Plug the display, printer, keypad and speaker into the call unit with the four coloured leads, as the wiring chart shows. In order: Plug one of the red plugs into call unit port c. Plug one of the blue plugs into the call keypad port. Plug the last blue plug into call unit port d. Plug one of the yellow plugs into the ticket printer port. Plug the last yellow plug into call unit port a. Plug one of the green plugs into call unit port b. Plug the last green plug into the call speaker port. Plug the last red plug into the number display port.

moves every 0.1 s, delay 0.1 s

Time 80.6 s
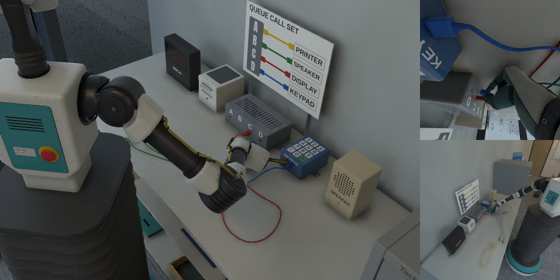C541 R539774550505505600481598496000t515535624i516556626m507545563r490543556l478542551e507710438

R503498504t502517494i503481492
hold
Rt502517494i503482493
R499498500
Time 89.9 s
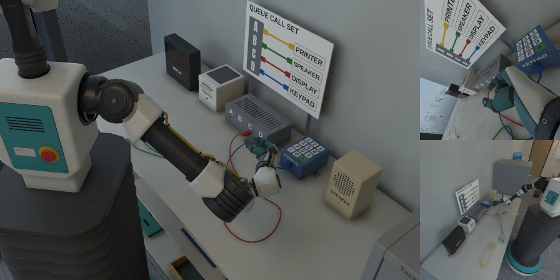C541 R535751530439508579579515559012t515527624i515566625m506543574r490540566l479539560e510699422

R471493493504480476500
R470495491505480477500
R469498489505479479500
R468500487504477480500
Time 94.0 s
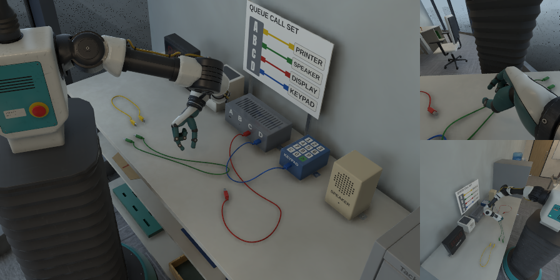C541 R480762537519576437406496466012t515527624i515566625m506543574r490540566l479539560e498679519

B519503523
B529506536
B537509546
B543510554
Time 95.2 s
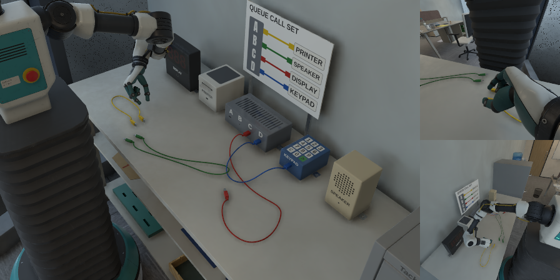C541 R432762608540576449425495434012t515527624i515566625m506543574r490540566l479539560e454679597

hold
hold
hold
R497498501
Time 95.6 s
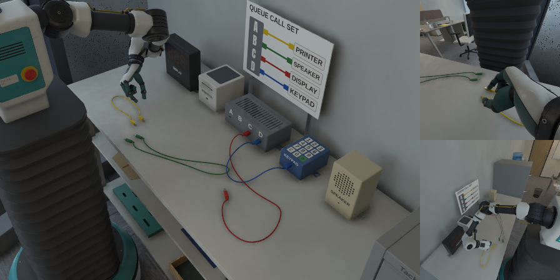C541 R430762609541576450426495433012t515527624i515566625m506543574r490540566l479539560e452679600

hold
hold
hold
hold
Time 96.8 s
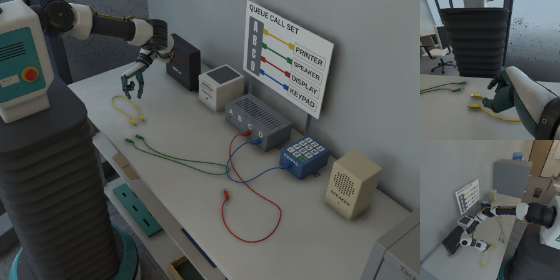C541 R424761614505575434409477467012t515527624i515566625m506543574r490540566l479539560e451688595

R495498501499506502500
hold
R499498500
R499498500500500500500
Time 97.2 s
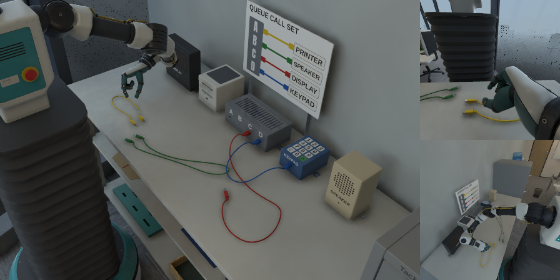C541 R422761615498574433407474474012t515527624i515566625m506543574r490540566l479539560e451689594

hold
R499498499
R501498498 B501501501
R504498497500501500500 B502502503
R506498495 B504502505
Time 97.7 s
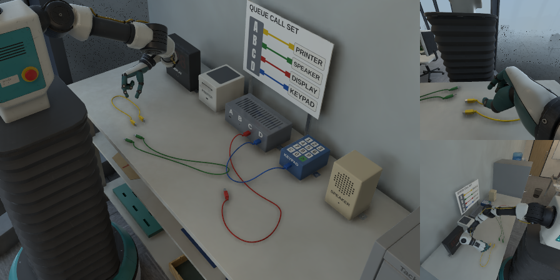C541 R422761615497574433407473474012t515527624i515566625m506543574r490540566l479539560e451689594

R509498493500501499500 B506503507
R513498492500502500500 B507505509
R516498491500503500500 B508506511
R518497488500503500500 B510507513
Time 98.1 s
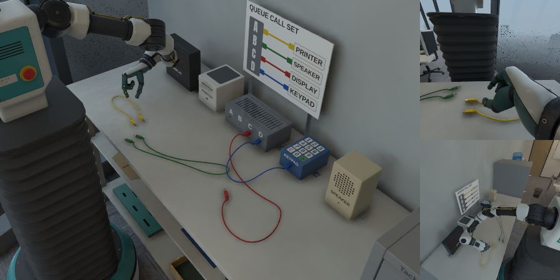C541 R422762615497574433407473474012t515527624i515566625m506543574r490540566l479539560e449685596

R520497487500503500500 B511508515
R521497487500503500500 B512508515
R523498486500503499500 B512508516
R524498485500503499500 B513509517
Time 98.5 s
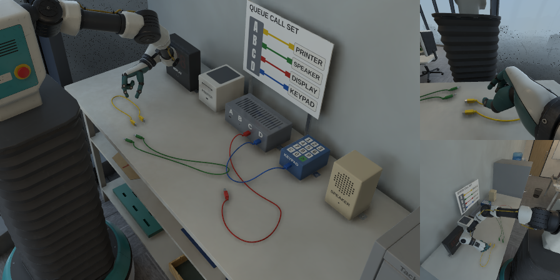C541 R422761615496574433407473475012t515527624i515566625m506543574r490540566l479539560e443680601

R525497484500503500500 B513509517
R524497484500503500500 B513509517
R524497485500503500500 B513509517
R523497485500503500500 B513509517
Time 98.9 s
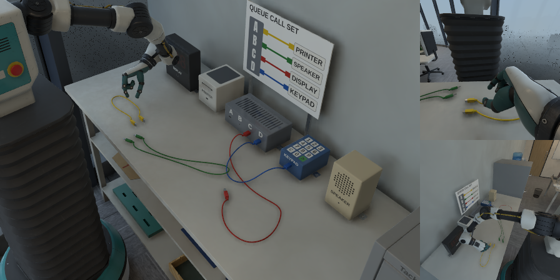C541 R422762615497575433407474474012t515527624i515566625m506543574r490540566l479539560e435677605

R522497486500503500500 B512509516
R521497486500503499500 B511508515
R519497487500503499500 B511507514
R516497489499502500500 B509506512
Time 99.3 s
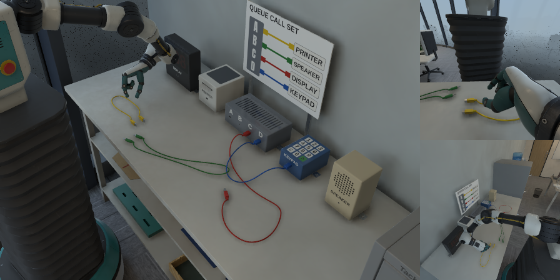C541 R422762615497575434407474474012t515527624i515566625m506543574r490540566l479539560e427677607

R514497491499502500500 B508506511
R511497492500502500500 B507505509
R508497493 B505503507
R505497495 B503502505
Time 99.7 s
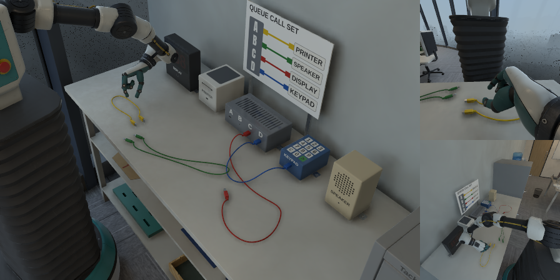C541 R422761615497574433407473474012t515527624i515566625m506543574r490540566l479539560e422679608

R503498497
hold
hold
R497497499500501499500
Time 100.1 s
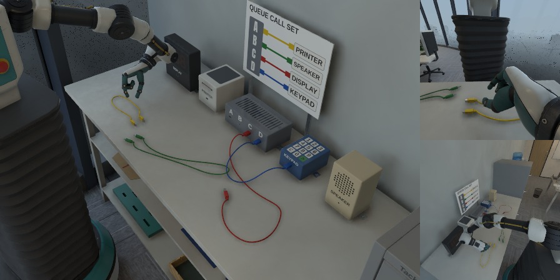C541 R423762615497574433407473474012t515527624i515566625m506543574r490540566l479539560e420680608

hold
R497497499500500500500
R498497499
hold
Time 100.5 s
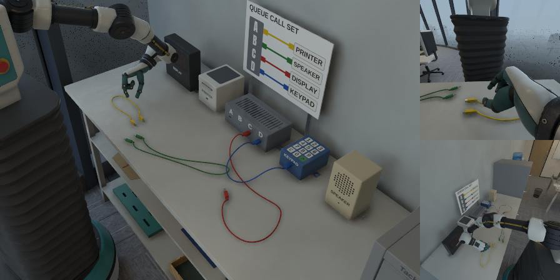C541 R422762615497574433407474475012t515527624i515566625m506543574r490540566l479539560e420679608

hold
hold
R495497500 B499500498
R492497503500499500500 B498499496
R489497505500498500500 B497498492
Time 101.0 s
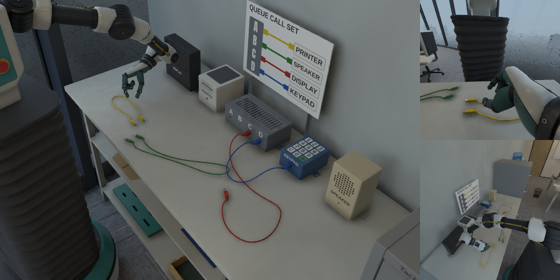C541 R422762615497574433407473475012t515527624i515566625m506543574r490540566l479539560e421679608

R487497508500497500500 B496497489
R484497510500497500500 B495496486
R480498511500497500500 B494495483
R477498512500496499500 B493495481
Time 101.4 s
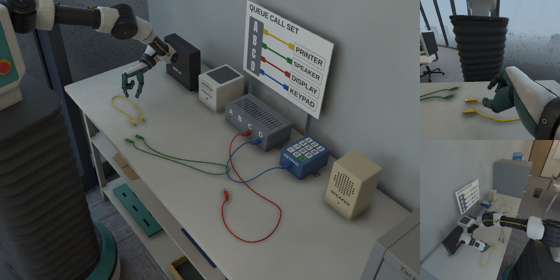C541 R422761615497574433407473474012t515527624i515566625m506543574r490540566l479539560e424679607

R476497514500496500500 B493494480
R476497515500496500500 B492494479
R475497515501496500500 B492494478
R475497515501495500500 B492494478
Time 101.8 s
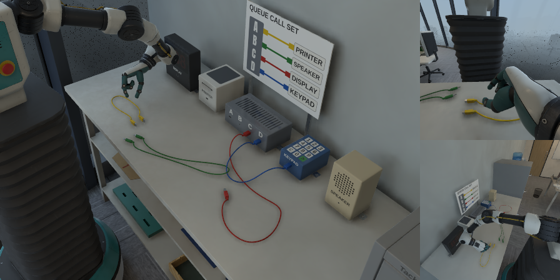C541 R422762615497574433407473474012t515527624i515566625m506543574r490540566l479539560e430680605

R476497514500496500500 B492494479
R477498514500496500500 B492495480
R479498512500496500500 B493495482
R481497510500497500500 B494496484
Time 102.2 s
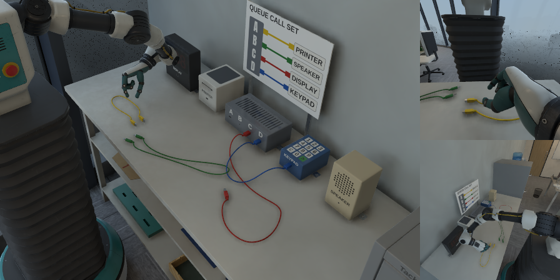C541 R422762615497574433407473474012t515527624i515566625m506543574r490540566l479539560e436682601

R484497509500498500500 B495497487
R488497507500498500500 B497497490
R492498504 B498498493
R496498502
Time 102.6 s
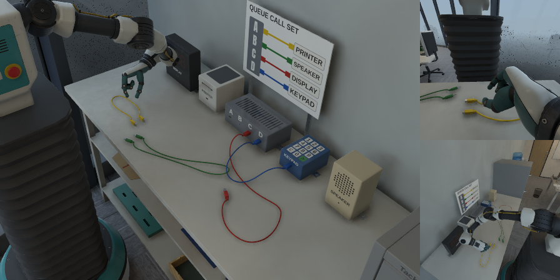C541 R422761615497574433407473474012t515527624i515566625m506543574r490540566l479539560e439685598

R497498500
hold
hold
hold
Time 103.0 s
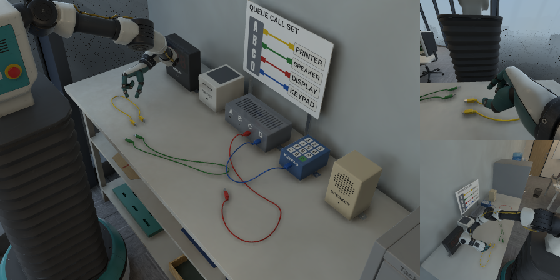C541 R422762615497574433407473475012t515527624i515566625m506543574r490540566l479539560e439686597

R501499498501495497500
R503500496503490494500
R505502494505485491500
R507505492507481489500
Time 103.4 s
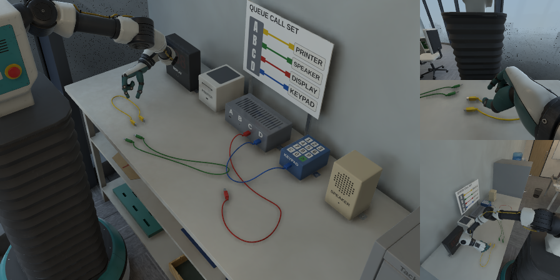C541 R424762614507576435409479465012t515527624i515566625m506543574r490540566l479539560e440682599

R508510492507479489500
R508514493507480489500
R505515495505487492500
R502513497503493496500
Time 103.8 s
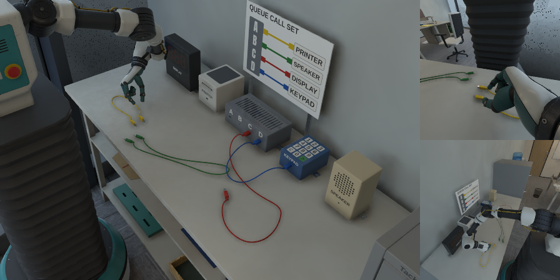C541 R429768612537578449421498439012t515527624i515566625m506543574r490540566l479539560e440680601

R499507498501497499500
hold
hold
R499498500
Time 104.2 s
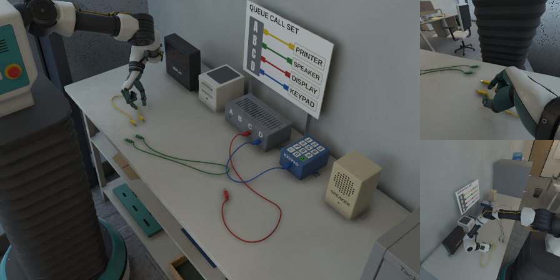C541 R429771611540578452423500436012t515527624i515566625m506543574r490540566l479539560e439683599

R499499497
R500507485500501499500
R500514475
R500517480
R499515493
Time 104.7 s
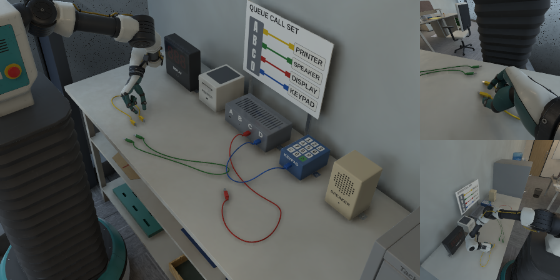C541 R429775606540577451422500437012t515527624i515566625m506543574r490540566l479539560e440684596

R498512500
R498508501
R499503500500500500500
hold
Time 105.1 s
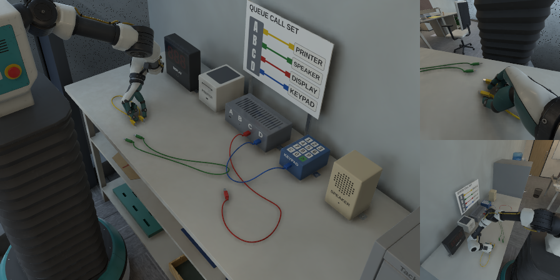C541 R429781604540577451422500437012t515527624i515566625m506543574r490540566l479539560e438691593

hold
Rt499505500i500496500
hold
Rt499505500i500496500
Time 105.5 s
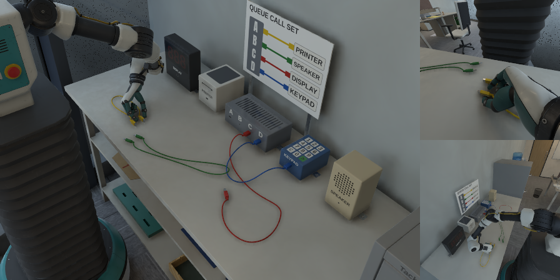C541 R429781604540578451422500437010t516528625i515565625m506543574r490540566l479539560e438691593

Rt499506500i501495500
hold
Rt498506499i500495500
Rt498506499i500495500
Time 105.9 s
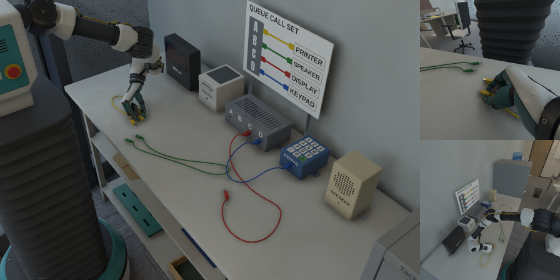C541 R429781604540578451422500437002t517534625i516559625m506543574r490540566l479539560e438691593

Rt498506499i500495500
Rt498501500i500498500
Rt499506498i501494498m500500499r500500499l500500499
Rt500511496i502489496m500500497r500500497l501500497
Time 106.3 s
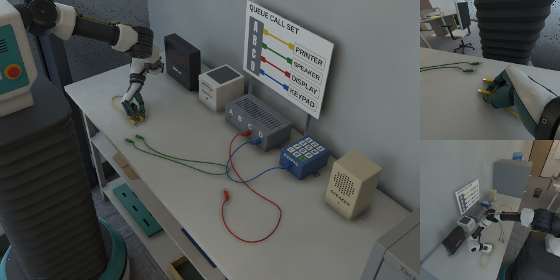C541 R429781604540578451422500437000t516536625i516557626m506543574r490540566l479539560e438691593

Rt500515494i502486494
Rm501500497r500500497l501501497
Rt500515495i502486495m501500497r500500497l501500497
Rt500510497i502490497m500500497
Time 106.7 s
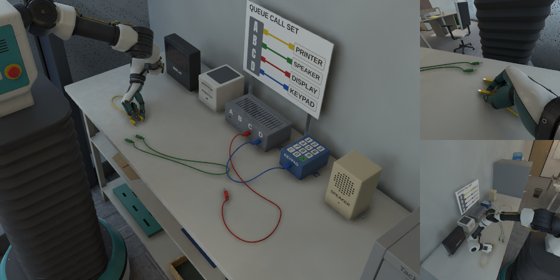C541 R429781604540578451422500437000t516537624i516556625m506544571r490540563l479539557e438692593

Rt499506498i501494498m500500497r500500497l500500498
Rt499508498i501492497m500500497r500500497l500500498
R499497500t500508498m500500497
R497487503501500501500t500509497i502491497m500500497r499501498l500501498
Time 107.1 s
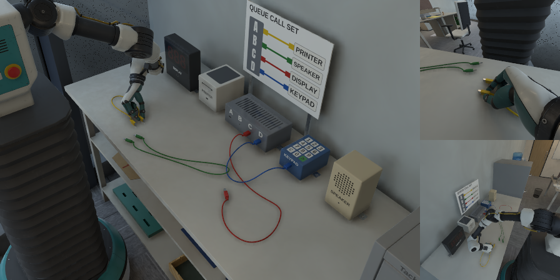C541 R429781604540578451422500437000t516537624i516556626m507544567r491540559l479539554e438691593

R494475509502499502500t500510497m500500497
R487468523505498506500r500501498
R479469537508497511500i501489497m500501498r500501499l500501499
R474474546510496514500t501509497i501490497r500501499
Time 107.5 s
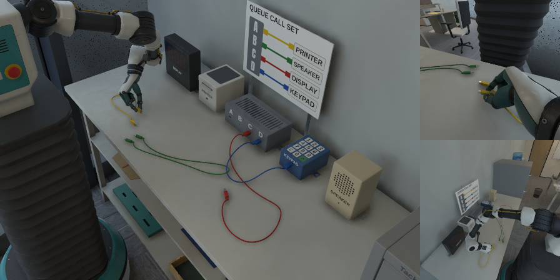C541 R426772611536583456424499435000t516537624i517556626m507544564r490541557l479540552e441681599

R472480549511496514500t501511497i501488496l500501499
R472483549513495514500t502513495i503486494r500501499
R472484549514494515500t501512496i502489495r500501499
R472485549514494515500t501514495i502487495
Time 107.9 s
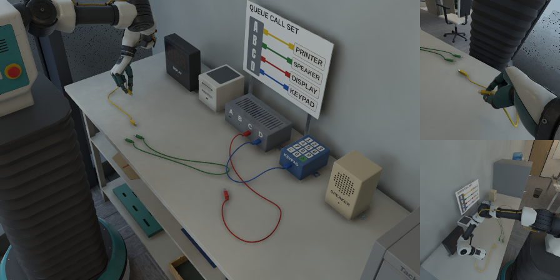C541 R414765633520595474429495429000t516537624i517555626m507545563r490542556l478541551e438673608

R473486546513495514500t501512496i501489496r499501499
R477487538511495512500t501509497i501491497
R483490527509496509500
R491494513
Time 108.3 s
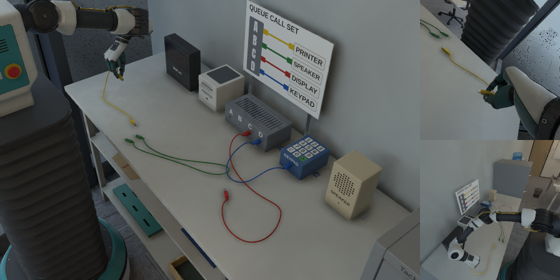C541 R403760652502600492436495423000t516537624i516556626m507545563r490543556l478542551e434681610

R497497503502499501500
R499498499
hold
B500500499
B498500493
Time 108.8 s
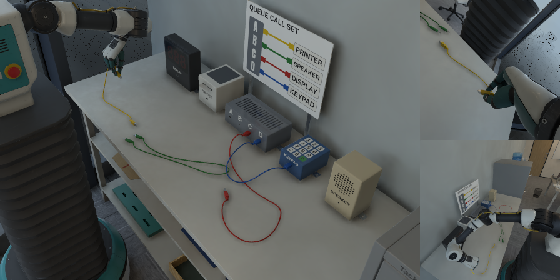C541 R402759654500600495437496422000t516537624i516556626m507545563r489543556l478542551e433682610

B495501481
B492502468
B489503456
R500497497 B486503445
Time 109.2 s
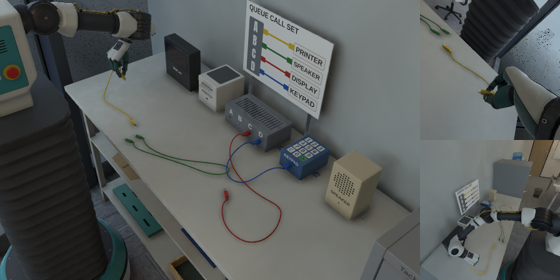C541 R411759647500600495432496427000t516537624i516556626m507545563r489543556l478542551e441682598

B484504437
B482505430
B481505426
B481505424
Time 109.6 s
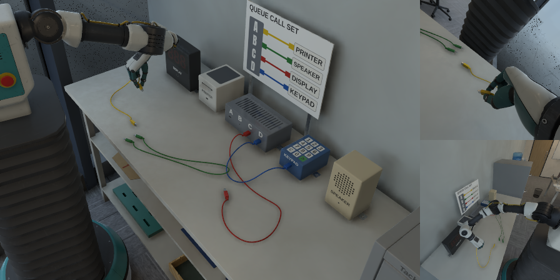C541 R431759627498600495421496439000t516537624i516556626m507545563r489543556l478542551e451682577

B482505427
B483504431
B485504438
B487504445
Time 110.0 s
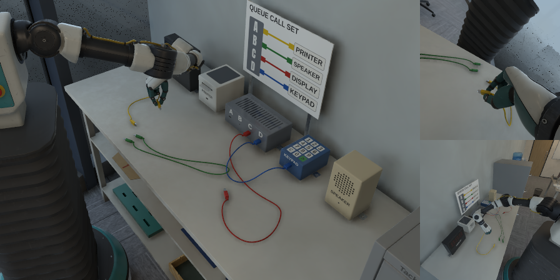C541 R454759591497600496408496461000t516537624i516556626m507545563r489543556l478542551e462682535

B489503456
B492501468
B495501482
hold
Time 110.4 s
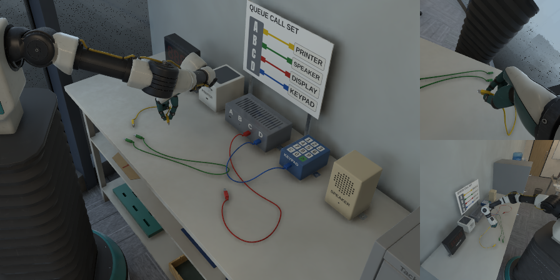C541 R462759574497600496404496471000t516537624i516556626m507545563r489543556l478542551e463682520

hold
Rt502509498
hold
hold
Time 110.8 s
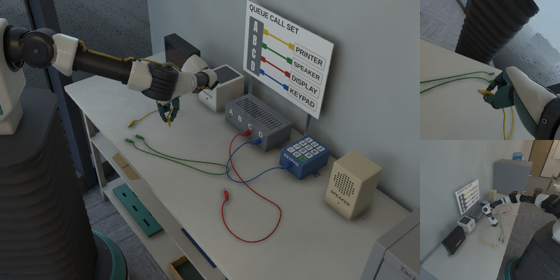C541 R462759572497600496404496473000t516537624i516556626m507545563r489543556l478542551e463683518

hold
R497501505506498501500
R496504512513496502500
R495507518521494502500
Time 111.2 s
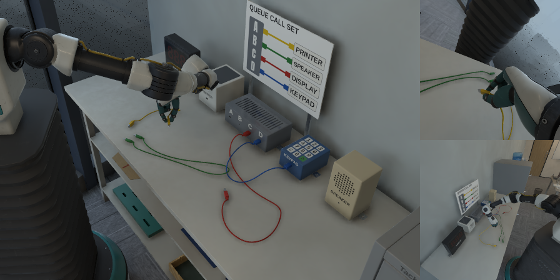C541 R462759573496600499404496471000t517537625i516556626m507545563r489543556l478542551e463682518

R495508523526492502500
R496507525528491501500t501510496i502490496
R497506526528492499500t501512495i502488495
R499505526529492496500t501514495i503486495
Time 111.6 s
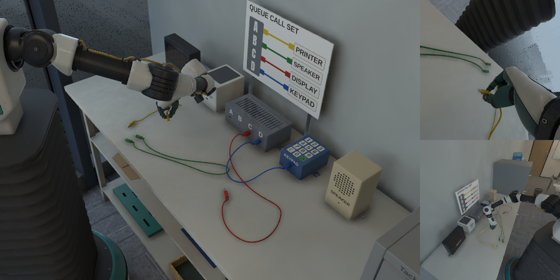C541 R461763584492594532408505461000t517537625i516556625m507545563r489543556l478542551e463682516

R501504526529492494500t501516494i503484494
R504502525528492492500t501518494i503482493
R506501525527493491500t501520492i502480491
R508500523526493488500i503480491
